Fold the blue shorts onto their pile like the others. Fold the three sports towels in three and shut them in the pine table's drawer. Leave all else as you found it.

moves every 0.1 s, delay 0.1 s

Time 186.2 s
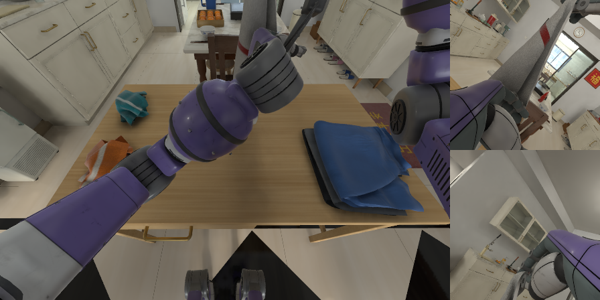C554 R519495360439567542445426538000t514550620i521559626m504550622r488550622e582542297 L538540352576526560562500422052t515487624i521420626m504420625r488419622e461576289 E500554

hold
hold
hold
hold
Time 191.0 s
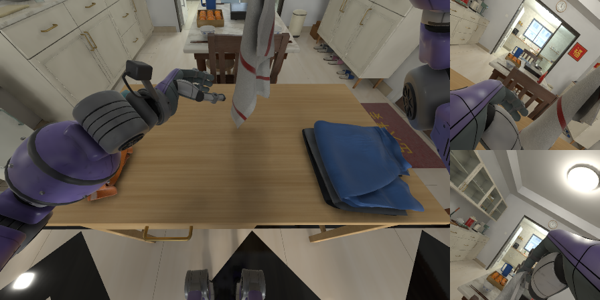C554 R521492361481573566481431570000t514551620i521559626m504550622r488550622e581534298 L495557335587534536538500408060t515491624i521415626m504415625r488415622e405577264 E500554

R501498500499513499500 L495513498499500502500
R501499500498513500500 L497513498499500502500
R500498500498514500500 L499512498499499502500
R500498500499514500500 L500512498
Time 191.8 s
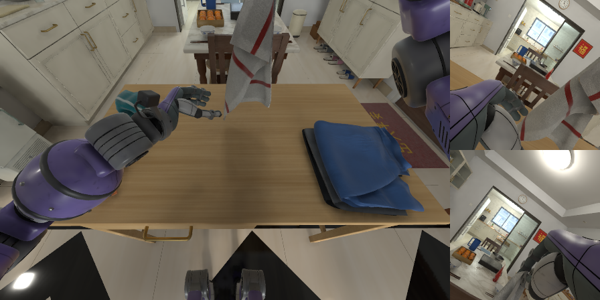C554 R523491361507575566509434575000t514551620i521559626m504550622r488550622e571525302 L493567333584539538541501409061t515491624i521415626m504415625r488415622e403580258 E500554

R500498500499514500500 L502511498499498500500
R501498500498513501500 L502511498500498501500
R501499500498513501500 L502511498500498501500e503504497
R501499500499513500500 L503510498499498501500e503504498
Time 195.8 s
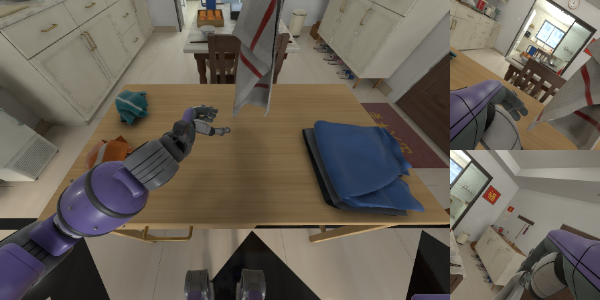C554 R525490361539578548550438560000t514551620i521559626m504550622r488550622e560490294 L498579331580542543548500412061t515491624i521415626m504415625r488415622e411589254 E500554

hold
hold
hold
hold
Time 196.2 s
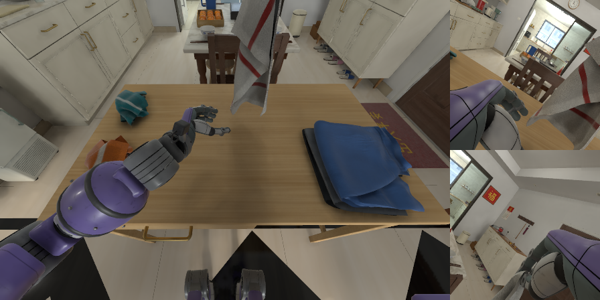C554 R525490361539578548550438560000t514551620i521559626m504550622r488550622e560490294 L498579331580542543548500412061t515491624i521415626m504415625r488415622e411589254 E500554

hold
hold
hold
hold
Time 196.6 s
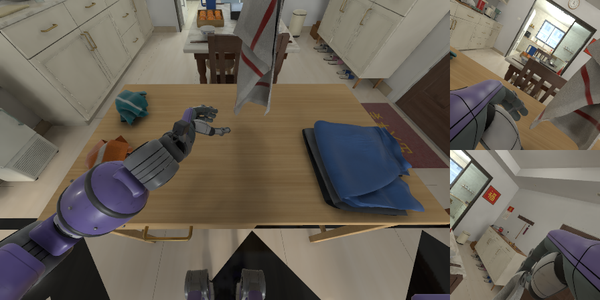C554 R525490361539578548550438560000t514551620i521559626m504550622r488550622e560490294 L498579331580542543548500412061t515491624i521415626m504415625r488415622e411589254 E500554

hold
hold
L506498499500499500500
L512497498500497500500
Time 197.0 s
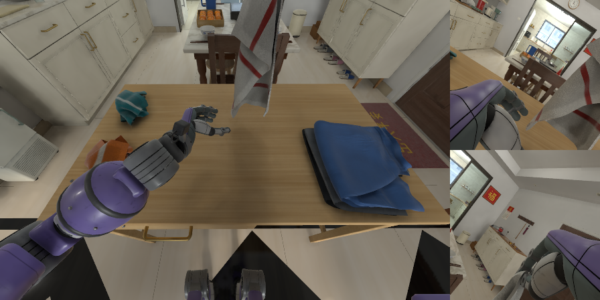C554 R525490361539578548550438560000t514551620i521559626m504550622r488550622e560490294 L498579331580542543548500412061t515491624i521415626m504415625r488415622e411589254 E500554

L520495497500494500500
L524494496500492500500
L527494497500492500500e542514510
L526495498500492500500e540510510
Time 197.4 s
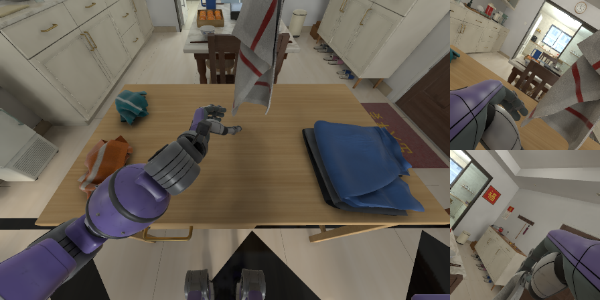C554 R525490361539578548550438560000t514551620i521559626m504550622r488550622e560490294 L506577330576542550555500417061t515491624i521415626m504415625r488414622e423594256 E500554

L526496499500492500500
L526497499500492500500
L526498501500492501500
L527498503500492500500i500501500m500501500e540502508
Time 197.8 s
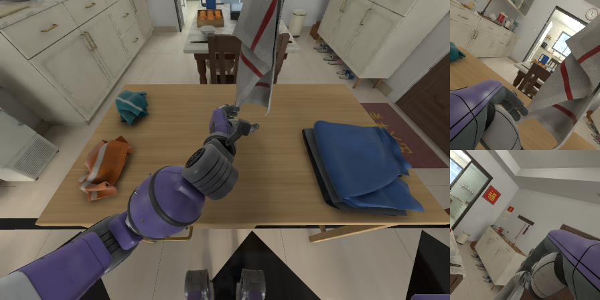C554 R525490362539578548550438560000t514551620i521559626m504550622r488550622e560490294 L516576330569542558564500423061t515491624i521415626m504415625r488414622e439598260 E500554

L527498506500491500500e539499509
R500500500 L525499509500491500500t500499500i500502500m500502500r500501500
L520499511500494500500t501494500i500502500m500501500
L516500514500496500500t500498500m500502500r500502500
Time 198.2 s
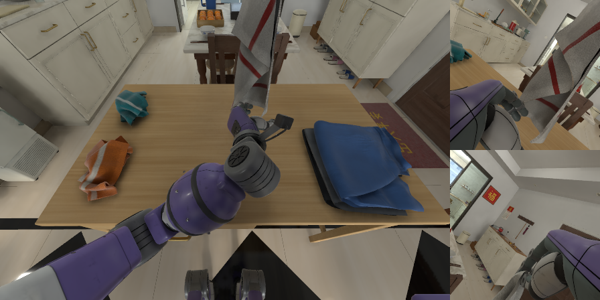C554 R525490362539578548550438560000t514551620i521559626m504550622r488550622e560490294 L526575334562542566573500432060t515491624i521416626m504416625r488415622e456598263 E500554

L512500518t500494500i500503500r500502500e512493511
L510501521t501488499i500508500m500505500r500503500e505490516
L508502525t500498500i500501500m500501500e501488518
L506503527t500493499i500505499m500503500r500502500e500487519
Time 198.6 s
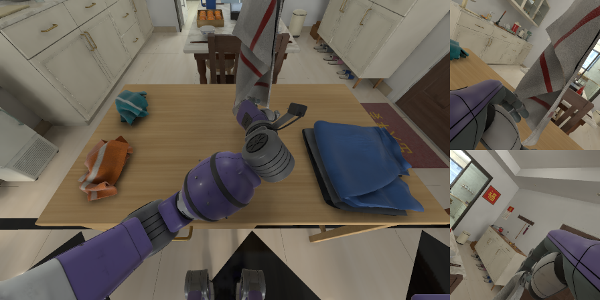C554 R525490362539578548550438560000t514551620i521559626m504550622r488550622e560490294 L531576341560542568575500434046t515482624i521421626m504419625r488417622e462595267 E500554

L504502523t499506501i500498500m500500501e499490515
L502502517t500505500e499493510
L500501509
hold
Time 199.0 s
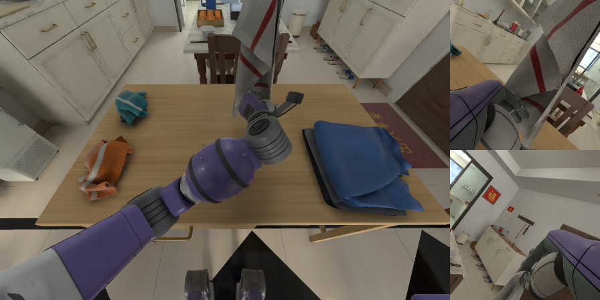C554 R525490362539578548550438560000t514551620i521559626m504550622r488550622e560490294 L533577350560542568575500434050t515485624i521420626m504419626r488419622e462591273 E500554

Lm500500499
hold
hold
hold
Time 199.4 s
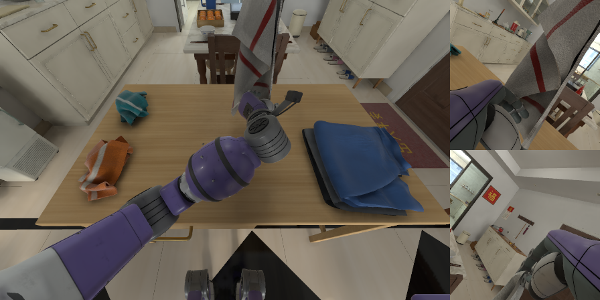C554 R525490362539578548550438560000t514551620i521559626m504550622r488550622e560490294 L533577350560542568575500434052t515487624i521420626m504420625r488419622e462591273 E500554

Lt500498500i500501500m500501500r500502500
Lt500496500i500503500r500506500
Lt500499500i500501499r500501500
Lt500499500i500501500m500501500r500504500
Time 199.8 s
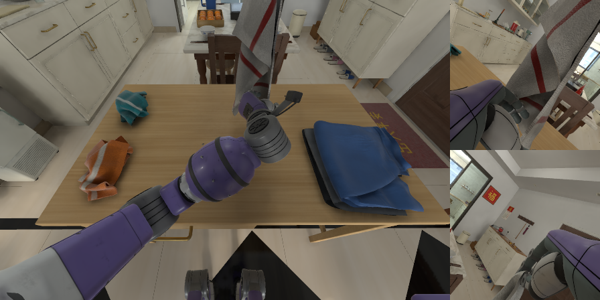C554 R525490362539578548550438560000t514551620i521559626m504550622r488550622e560490294 L532577350560542568575500434048t515485624i521422626m504420625r488422622e462591273 E500554

Lt501487498i500507499m500504499r500504500
Lt500499500i500501500m500501500r500501500
Lt500496500i500502500m500501500r499500500
Lt499504501m500502501r500499500
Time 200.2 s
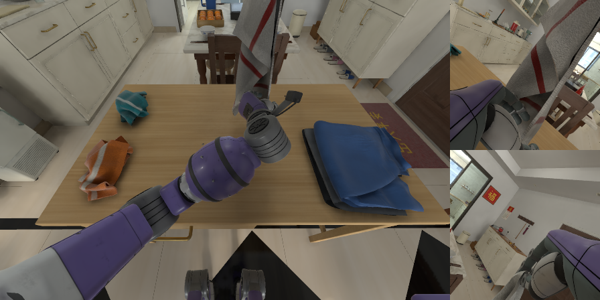C554 R525490362539578548550438560000t514551620i521559626m504550622r488550622e560490294 L532577350560542568575500434038t516478623i521426625m504423624r488425622e462591273 E500554

Lt500501501m500501501r500502500
Lt500499500i500503500m500504500r500504500
Lt500497500i500501500m500501500r500503500
Lt501485497i500508499m500504499
Lt500499500i500501500m500503500
Lt500490498i500506499m500504499
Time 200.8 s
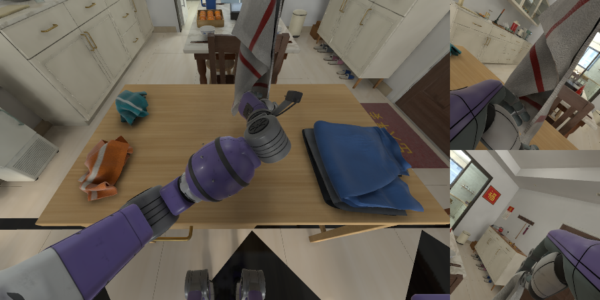C554 R525490362539578548550438560000t514551620i521559626m504550622r488550622e560490294 L532577350560542568575500434035t515477624i521427625m504426625r488427622e462591273 E500554

Lt499504501i500499500m500501500r500502500
Lr500504500
Lt500494499i500504500m500503500r500506500
Lt500502501i500501501m500503501r500502500
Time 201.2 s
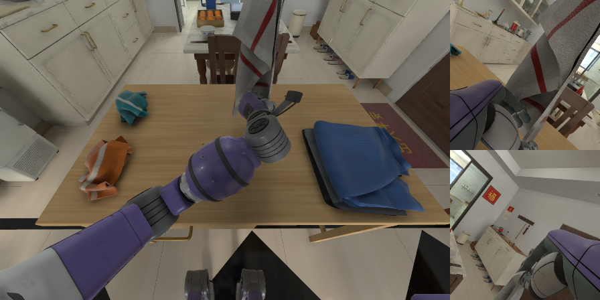C554 R525490362539578548550438560000t514551620i521559626m504550622r488550622e560490294 L532577350560542568575500434030t515474624i521430625m504428625r488430622e462591273 E500554

Lt501492499i500503500m500502500r500503500
Lt500505501i500499500r500499500
Lt500501501i500501500m500502500r500502500
Lt500501500m500501500r500504500
Lt501488497i500506499m500503499
